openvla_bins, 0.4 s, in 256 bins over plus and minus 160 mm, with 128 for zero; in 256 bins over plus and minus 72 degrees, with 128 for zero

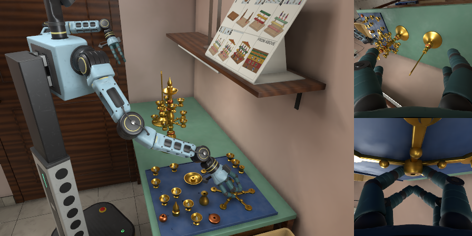R 249 303 1040, 71 70 10, 31 -44 84, 24, tips 19 -19 130, 19 21 131, -19 5 126, -19 -6 126. L -348 -366 1526, 41 91 -2, -7 5 100, 112, tips 19 66 131, 19 -66 131, -19 -66 131, -19 66 131. Base. Camera 782, -1 -89 -45

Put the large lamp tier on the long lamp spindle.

119 95 122 129 122 127 21 128 128 128 128 128 128 128 128 128 128 128 128 128 128 128 128 128 128 255 128 128 128 128 128 128 128 128 128 128 128 128 128 128 128
